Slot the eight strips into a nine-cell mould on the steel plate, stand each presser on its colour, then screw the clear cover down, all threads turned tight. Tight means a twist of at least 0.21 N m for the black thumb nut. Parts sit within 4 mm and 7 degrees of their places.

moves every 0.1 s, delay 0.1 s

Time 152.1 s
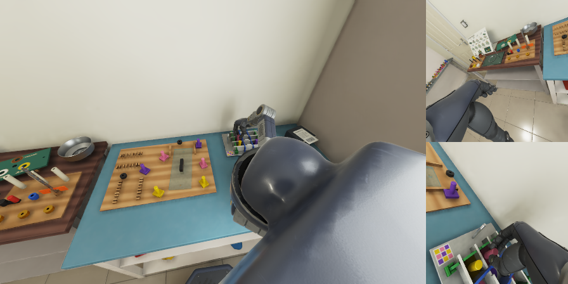C544 R538648415497600500442498581009t516533624i524557626m506556625r490543556l478542551e550615322 L376579201500600500579500438096t515512623i521394624m504394625r487393622l472396602e419582134 E448544

Rt500497500i500503500m500504500
Rt500497500i500504500m500504500
R501498499t500498500i500504500m500504500r500500501l500500501
R501492499t499501500i500503500m500504500r500500503l500499504
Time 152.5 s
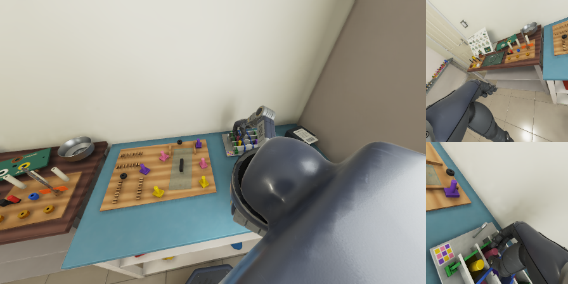C544 R538649415497600500442498581016t516530624i524561626m507560625r490543556l478542551e549616322 L376579201500600500579500438096t515512623i521394624m504394625r487393622l472396602e419582134 E448544

R499484499500501500500r500499503l500499503
R492475499500502500500m500501500r500498507l501498505
R483470497500504500500t500498500i499502500m500502500l501500503
R469475496500506499500m500502500r500500504l500500503
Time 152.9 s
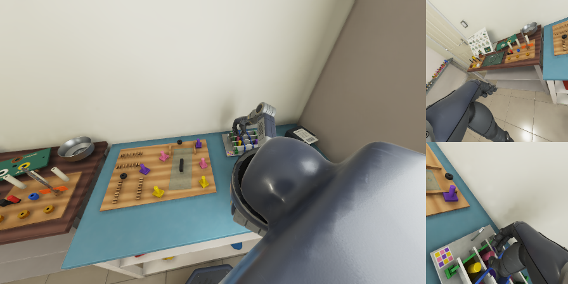C544 R537645415497600500443498582018t515530624i524563626m507564625r490542559l478541554e549615323 L376579201500600500579500438096t515512623i521394624m504394625r487393622l472396602e419582134 E448544

R455484495500507499500r500500502l500500502e489504500
R449492494499508499500r500500502
R449497494500508500500
R449498494500508500500l501500501
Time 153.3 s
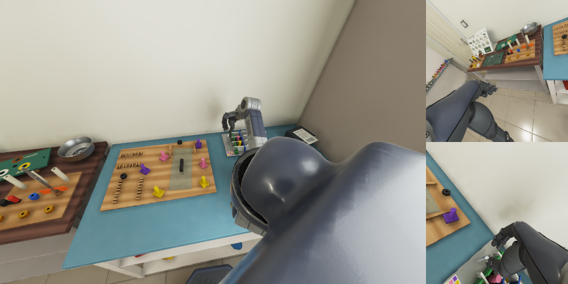C544 R522635414498600500450499587022t515528624i523565626m507565625r490541565l478540558e545617323 L376580201500600500579500438096t515512623i521394624m504394625r487393622l472396602e419582134 E448544

R449499494500508499500
R449502494500508499500
R450505494500507500500l500499501
R456510495500507500500
